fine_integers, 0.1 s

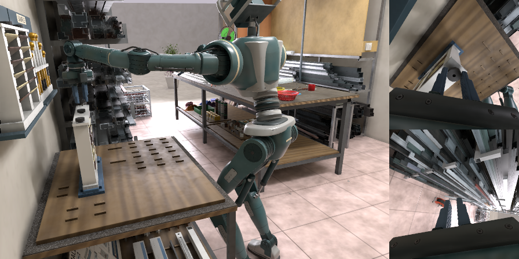R 557 -71 354, 80 17 -57, 56 11 82, 13. L 501 591 309, 0 1 -100, 2 -100 -1, 29. Base. Camera -642 1178 532, 63 -72 -30, -76 -65 -3
55737,-7109,35400,14990,18329,9615,1304,50144,59088,30932,-31330,-319,-56,2880,0,0,0

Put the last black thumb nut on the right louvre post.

55741,-7081,35419,14988,18331,9613,1304,50150,59112,30638,-31333,-311,-51,2382,-5,3,2
